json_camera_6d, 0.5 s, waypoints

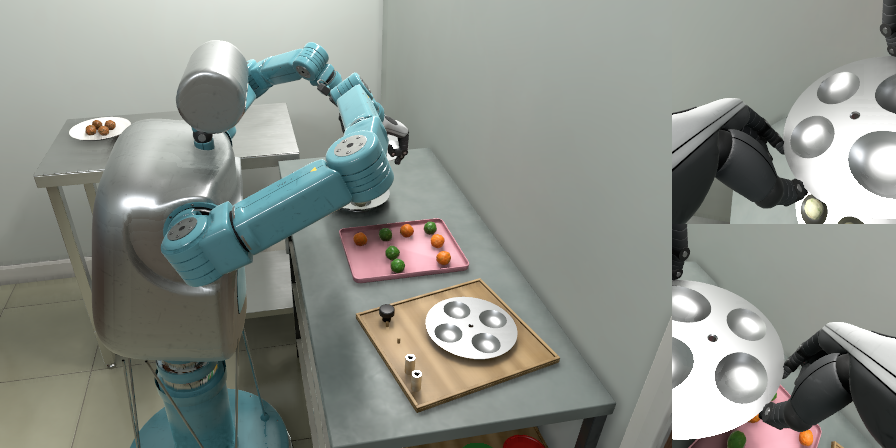R 121 -146 1326, -1 78 63, 92 -23 30, 21, tips 15 21 125, 15 72 125, 6 43 74. L 58 -232 1466, 8 89 44, -93 22 -28, 22, tips 13 -22 124, 14 -73 125, 6 -44 72. Base. Camera 793, -2 -84 -54
{"right": {"position": [0.121, -0.146, 1.326], "rotation": [-0.382, -0.585, 0.715, 0.924, -0.234, 0.302], "gripper": 0.021, "thumb": [0.015, 0.021, 0.125], "index": [0.015, 0.072, 0.125], "middle": [0.006, 0.043, 0.074]}, "left": {"position": [0.058, -0.232, 1.466], "rotation": [0.346, 0.392, -0.852, -0.935, 0.222, -0.277], "gripper": 0.022, "thumb": [0.013, -0.022, 0.124], "index": [0.014, -0.073, 0.125], "middle": [0.006, -0.044, 0.072]}, "base": [0.000, 0.000, 0.000]}

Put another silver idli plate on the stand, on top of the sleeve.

{"right": {"position": [0.093, -0.188, 1.397], "rotation": [-0.427, -0.580, 0.693, 0.904, -0.258, 0.341], "gripper": 0.019, "thumb": [0.019, 0.024, 0.124], "index": [0.016, 0.071, 0.126], "middle": [0.006, 0.044, 0.074]}, "left": {"position": [0.022, -0.271, 1.532], "rotation": [0.390, 0.379, -0.839, -0.917, 0.245, -0.315], "gripper": 0.020, "thumb": [0.015, -0.023, 0.124], "index": [0.016, -0.071, 0.125], "middle": [0.006, -0.044, 0.072]}, "base": [0.000, 0.000, 0.000]}
